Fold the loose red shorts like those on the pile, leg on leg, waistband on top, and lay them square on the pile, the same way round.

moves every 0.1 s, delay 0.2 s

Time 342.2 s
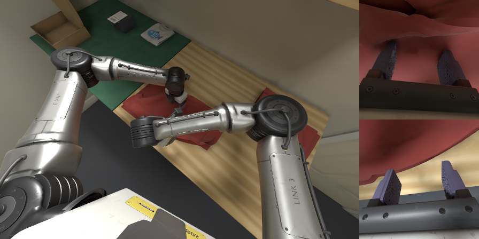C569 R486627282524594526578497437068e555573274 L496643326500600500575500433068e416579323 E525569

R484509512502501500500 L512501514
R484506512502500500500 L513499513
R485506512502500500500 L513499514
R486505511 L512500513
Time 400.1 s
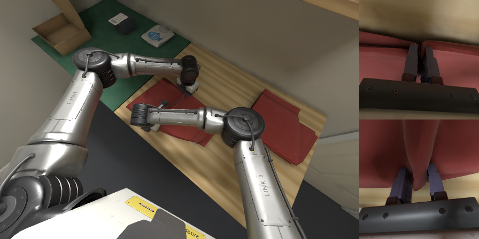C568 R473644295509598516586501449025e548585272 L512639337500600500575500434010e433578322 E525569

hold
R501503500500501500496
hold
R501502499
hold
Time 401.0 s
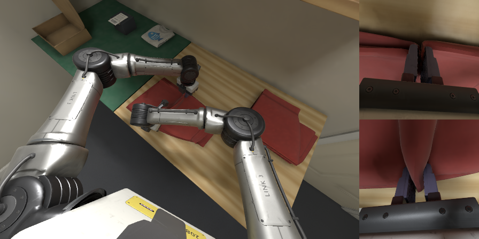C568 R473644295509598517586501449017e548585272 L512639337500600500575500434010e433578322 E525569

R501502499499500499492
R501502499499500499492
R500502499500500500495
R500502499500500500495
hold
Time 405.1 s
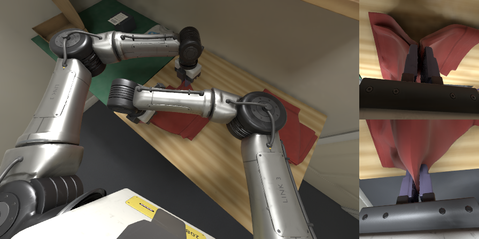C568 R472612293510599512582499442007e548568274 L510612335501600500574499433010e430565322 E525569

R501482497498499498500e498481500 L498482500498498497500e498497500
R501480496497499497500e497472499 L498480500497498497500e493489499
R502479496497498497500e496475499 L497479500497497497500
R502478495496498497500e496475498 L497478500497496496500
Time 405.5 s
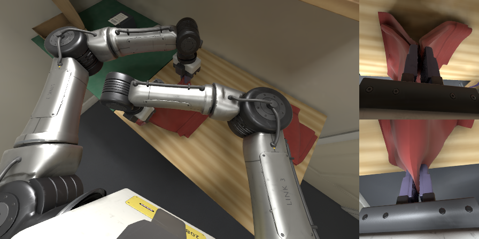C568 R472606291512599510582495444007e547564274 L510606335504600497576495435010e428563322 E525569

R503477494496498496500e496471497 L497477500497496496500
R504478494496498496500e496466495 L497478500497496496500
R504478495496497496500e496468494 L497478501497496496500
R504479496496496495500e496474494 L497479501496496495500
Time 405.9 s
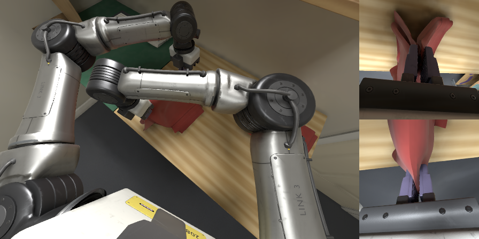C568 R473597289517598505584488446007e546553273 L509597335509599493579488440010e425559321 E525569

R504480495497496495500e495476494 L497480501496496495500
R505483495497496495500e496478494 L497483501497495495500
R506485495497496495500e497481494 L498485501497495495500
R508488496496495495500e498484495 L498488502497494495500
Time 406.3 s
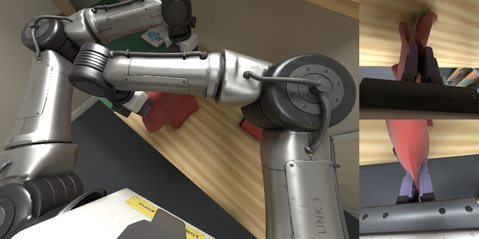C568 R475588287523597501585480452007e544541270 L507588335517598489581480445010e422556321 E525569

R509489496496493494500e499484494 L498489503497493494500
R512489496496492493500e500479492 L497489504497492494500
R514490495497491493500e499477491 L497490504496491493500
R517490495497490493500e502476490 L498490504496490492500
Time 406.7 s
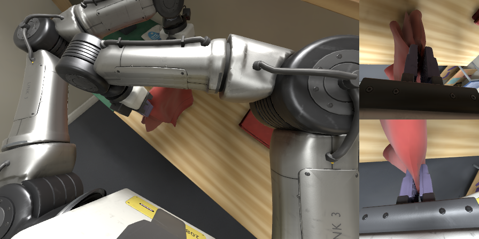C568 R478583285531595499587471460007e544533268 L506583336525596487584471454009e418556320 E525569

R519491495496488492500e504481491 L499491504497489492500
R521491496496487491500e505480490 L498491504497488492500
R523491496497487491500e505478488 L498492504497487491500
R524491497498487491500e508480489 L498492505497486491500
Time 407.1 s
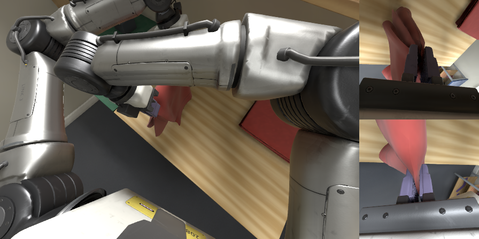C568 R486580283541591500588460476007e545524264 L505580338537592487586460468009e413556319 E525569

R525492498498487491500e508481488 L499492504498486491500
R525493499498486491500e507479486 L499492504499486491500
R525493499499486491500e508482487 L498494503499486491500
R525494500499487491500e512489492 L498494502499487491500
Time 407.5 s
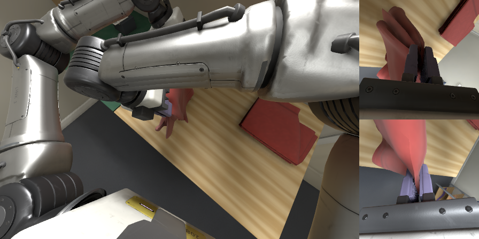C568 R496577282552585506586449494007e548516260 L505576339551586492585448487009e407558317 E525569

R525495501499487492500e517498497 L498495502500487492500
R524495503500487492500e519500498 L499495503500488492500
R525496503501487492500 L499496502500488492500
R526496504501487492500 L500496501501487492500
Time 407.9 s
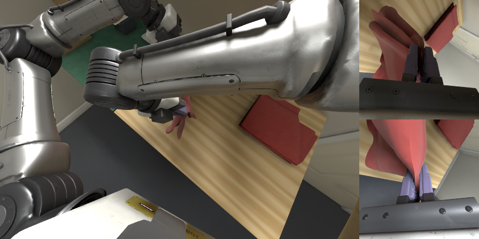C568 R506574283559579516579439511006e553511256 L504574340561579503579439503007e401559315 E525569

R527496505501487493500 L500497501501486493500
R528496507501486493500 L502497501501486493500
R529497508502486493500 L502497501502485493500
R530497509502486493500 L502497500503485493500
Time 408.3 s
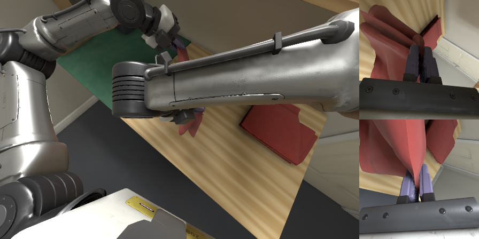C568 R517573285563572529569431523006e561510254 L504573341568572516570431517007e397560313 E525569

R529497509502486493500 L503496499503486493500
R529497510503486493500 L503496499502486493500
R528497511503486494500 L504497499502486494500
R527497511503487494500 L504498499503487494500
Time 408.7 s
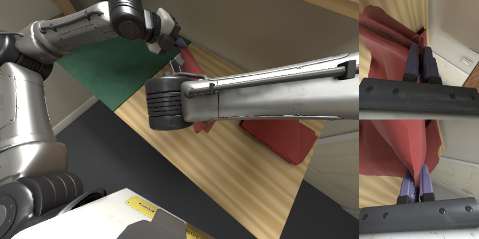C568 R529572289562565544555424534006e572509249 L505571341569564533558423527007e395560312 E525569

R526497511503487494500 L505498499504487495500
R525498511504488495500e524499484 L505498498503488495500
R524498511504489496500e523500484 L506498498503489495500
R522498511503490496500 L505498498503489496500
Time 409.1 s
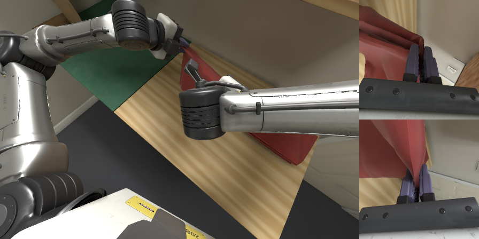C568 R541571293557558558542418540006e583509244 L507571340566557548546418533007e396560313 E525569

R520499510503491496500 L506498498503490497500
R518499510503491497500 L506499499503491497500
R518499510503492497500 L506500498503492497500
R518499510503492497500 L507500498503492497500
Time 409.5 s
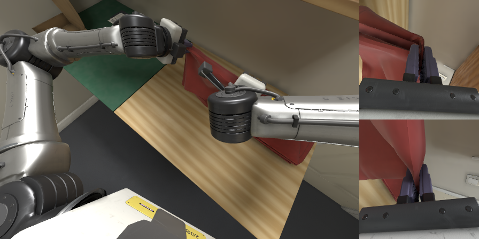C568 R549570298551552569532414541006e592509238 L509570339561552560537414536007e400561315 E525569

R518499509503492497500 L507499498503492497500
R518499510503492497500 L508499498503492498500e516496505
R518499510503492498500e517506486 L508499498503492498500e517497505
R517499510503493498500 L508498499503492498500
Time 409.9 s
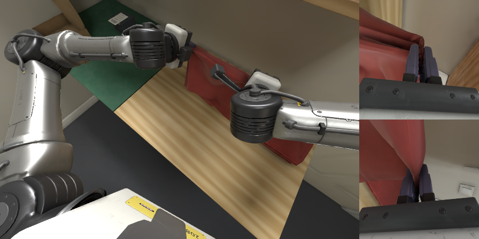C568 R557570302544547576524412541006e600512233 L512570338556546569529411536007e406562317 E525569

R517497510503493498500 L508498499503492497500
R516500509502493498500 L508500499503493498500
R514499508503494498500 L507499498502494498500
R513499508503495498500 L507499498502494498500
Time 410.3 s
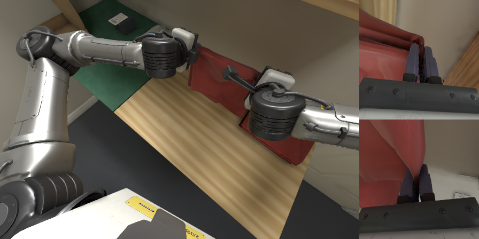C568 R564570306537543582517410539006e607515227 L515570338549542576523409535007e413562319 E525569

R512499508502495498500 L506500499502495499500
R510499506502495499500 L506500499502496499500
R507500504 L504499500502496499500
R505500503501498500500 L503499500
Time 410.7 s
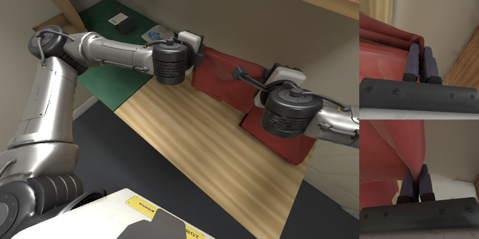C568 R569569310531540586512408538006e613518223 L518570337544539581519408534007e419562321 E525569

R503499503
R502499502501499499500
hold
hold
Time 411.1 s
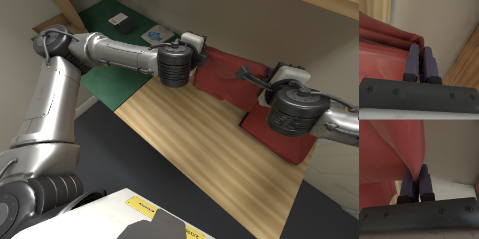C568 R571569311529539588511408537006e615520221 L519569337542538583517407533007e422562321 E525569

hold
hold
hold
hold
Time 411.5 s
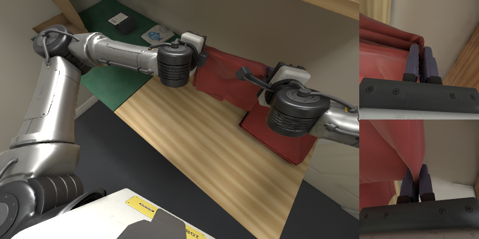C568 R571569311529538588511407536006e615520221 L519569337542538583517407533007e422562321 E525569

hold
hold
hold
hold
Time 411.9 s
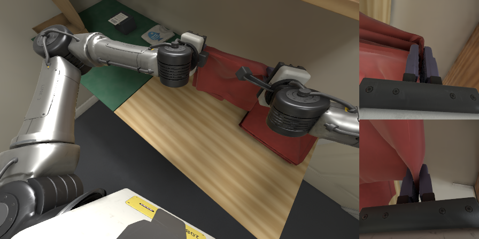C568 R571569311529538588511407536006e615520221 L519569337542538583517407533007e422562321 E525569

hold
hold
hold
hold
hold
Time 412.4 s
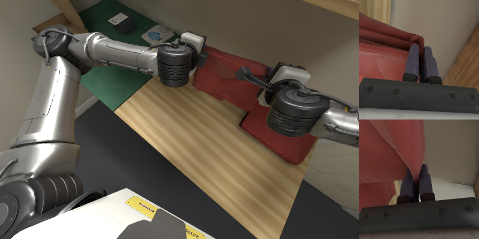C568 R571569311529538588511407536006e615520221 L519569337542538583517407533007e422562321 E525569

B498493495
B495481485
L503500498500499499500 B492466474
B489453465
B488444459
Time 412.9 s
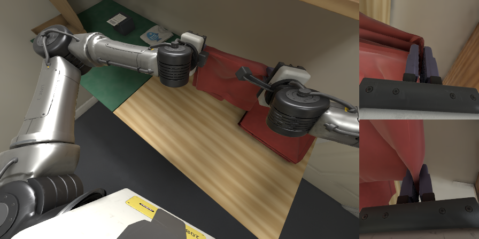C568 R572570310529538588511407536006e617520219 L521569336542538582518407533007e425562320 E525569

B489439456
B491441456
B493447461
R499500500 B496457468
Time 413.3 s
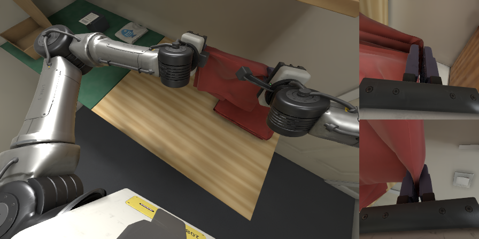C569 R573570311531538587511407536006e615521221 L522570338543538582517407533007e425563325 E525569

B499470478
L497499502 B500486489
hold
hold
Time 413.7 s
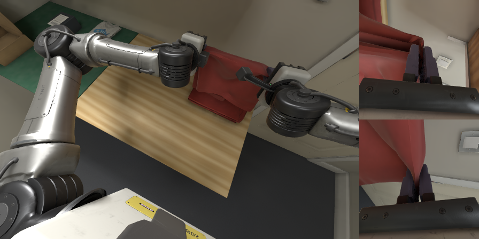C568 R574570317529538588511408537006e617521228 L523570344542538583517407534007e426562329 E525569

hold
hold
hold
hold
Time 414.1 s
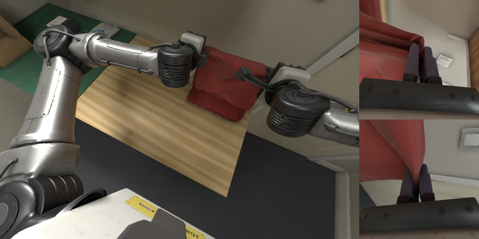C568 R572570318529538588511407536006e617521229 L521570344542538583517407534007e424563329 E525569

hold
hold
hold
L500500500
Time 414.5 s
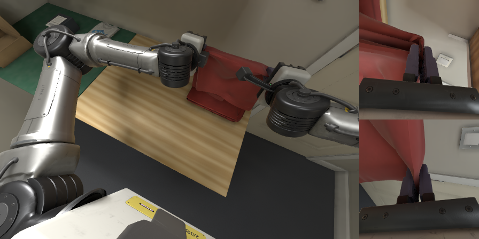C568 R572570318529538588511407536006e617521229 L521570344542538583517407534007e424563329 E525569

hold
hold
hold
hold
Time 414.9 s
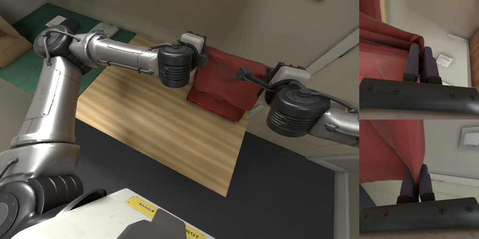C569 R567570314530538588511407536006e610521224 L516570341542538582517407533007e419563326 E525569

hold
hold
hold
hold
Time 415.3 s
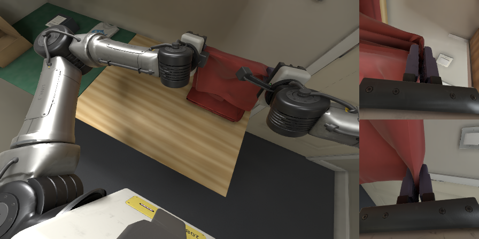C569 R567570314530538588511407536006e610521224 L516570341542538582517407533007e419563326 E525569

hold
hold
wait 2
R501500502 L501499502
R503500505501500499500 L503499505501500499500
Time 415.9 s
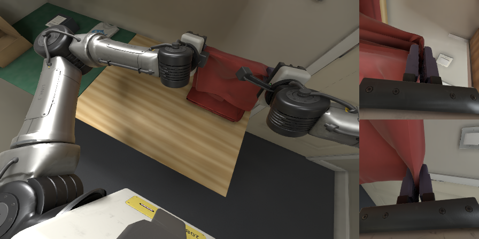C569 R567570314530538588511407536006e610521224 L516570341542538582517407533007e419563326 E525569

R505499510502500499500 L505499510502500499500
R507499513503500499500 L507499513503500499500
R509499516503500498500 L509499516504500498500
R511499519503500498500 L511499519504500498500
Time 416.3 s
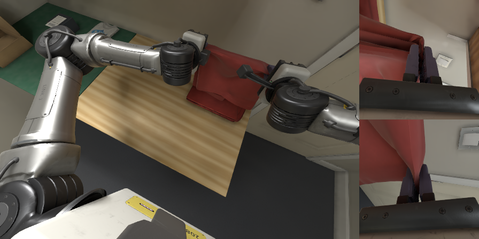C569 R569570317530536588510407535006e611522225 L518570343543536583516407532007e419563326 E525569

R512498521504500498500 L511499521504500498500
R513498523504500498500e499505507 L511498523504500498500
R512498523504500498500e498504508 L512499523503500498500
R512499523503500498500e498505508 L512499523503500498500
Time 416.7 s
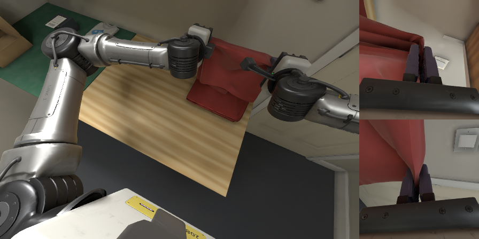C569 R573570325531531590508405531006e611525227 L522570351544531585514405527007e422565327 E525569

R512500521503500499500e498507508 L512499521503500498500
R511499520502500499500 L511499520
R510499520 L510499520
R510499520501500499500 L509499520501500499500
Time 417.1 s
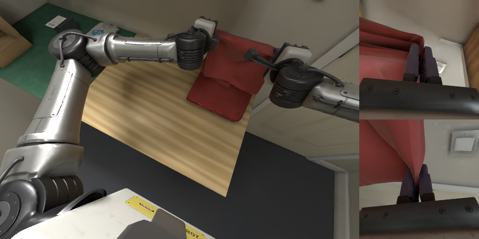C569 R578570334531527591506404527006e610527231 L527570360544526586512404524007e425566327 E525569

R511500520 L510500521
R511501521 L511501521e510499501
R511502522501500500500 L511502522501500500500e511498500
R511501523 L511501523e512499501
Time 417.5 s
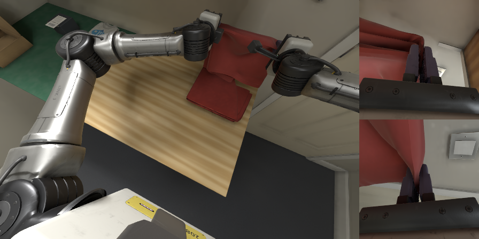C569 R583570342532526591505404526006e608529234 L531570369544526586511403523007e429567327 E525569

R511501523 L511502523e513501501
R512502522 L511502522501500499500
R511502521 L511502522
R510502521501500499500 L510502521
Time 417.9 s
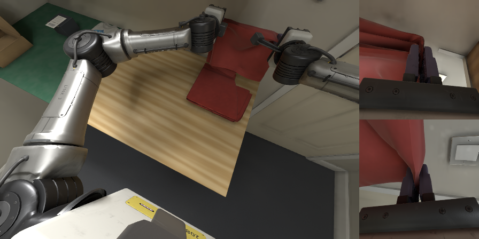C569 R587571352532526591506403526006e606532239 L536571379544525586512403523007e434566327 E525569

R509502519e492505511 L509501519
R508502517 L508501517
R507501514 L507501514
R506502512 L506502511
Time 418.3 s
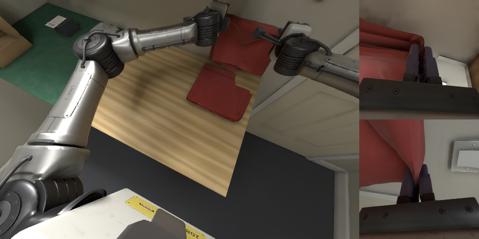C569 R591572360532525591505403525006e603535244 L540572387544525586511403522007e440567327 E525569

R505500508 L504501508
R503500505 L503500505
L501500503
hold
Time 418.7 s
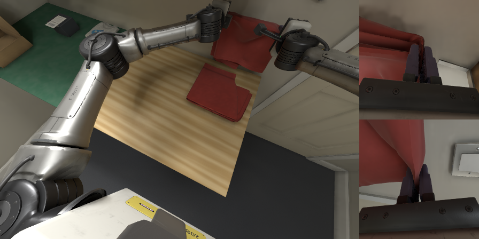C569 R594572365532525591505403525006e601537247 L542572391544525586511403522007e444567327 E525569

R500500500
hold
hold
hold
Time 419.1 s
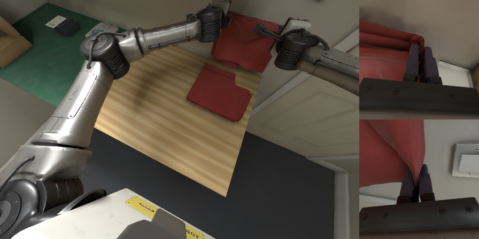C569 R594572365532525591505403525006e601537248 L543572392545525586511403522007e445568327 E525569

hold
hold
L500499500
hold
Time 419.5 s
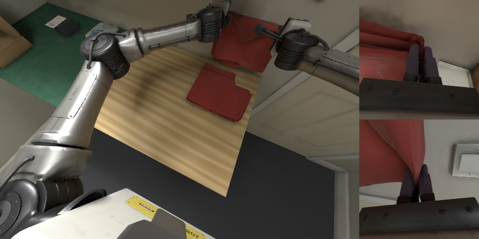C569 R594572365532525591505403525006e601537248 L543572392544525586511403522007e445568327 E525569

hold
hold
hold
hold
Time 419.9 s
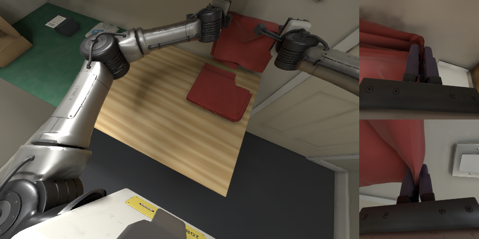C569 R594572365532525591505403525006e601537248 L543572392544525586511403522007e445568327 E525569

hold
hold
hold
hold
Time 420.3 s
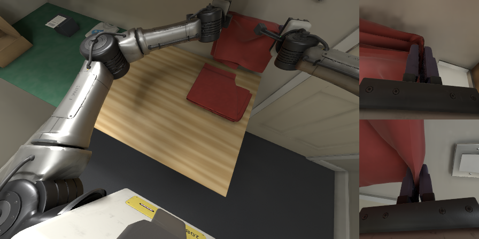C569 R594572365532525591505403525006e601537248 L543572392544525586511403522007e445567327 E525569

hold
hold
hold
hold
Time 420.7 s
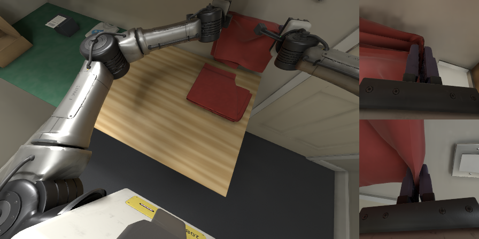C569 R594572365532525591505403525006e601537248 L543572392544525586511403522007e445567327 E525569

hold
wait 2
R500501500 L500501500
R500503500 L500503500
R500507500 L500507500
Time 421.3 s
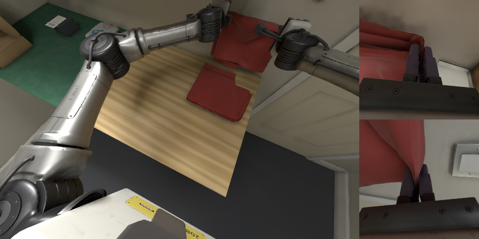C569 R594572365532525591505403525006e601537248 L543572392544525586511403522007e445567327 E525569

R500509499 L499510499
R500512499 L499512499
R499513499500500500500 L499513499
R499514498 L500513498500500500500
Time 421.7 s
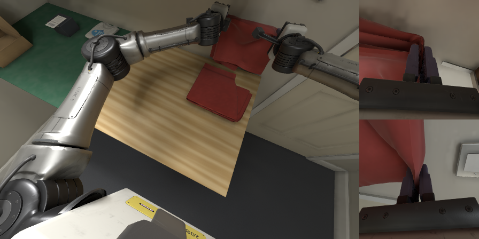C569 R594576365532525591505403525006e601539248 L542576391544525586511403522007e444569326 E525569

R499514498 L499514498
R500514498499500501500e501504501 L499514498e497503501
R500513497 L499513498499500500500e498502500
R498510496 L498510496e496503500
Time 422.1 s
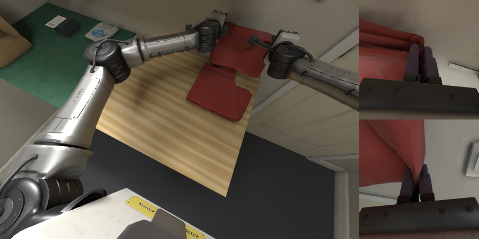C569 R593582364532526591505403525006e602543248 L542582390544525586511403522007e444572326 E525569

R497511494 L497510494e495507500
R496510491499500500500 L496510491499500501500
R495509489 L495510489
R494508487499500501500 L493509487
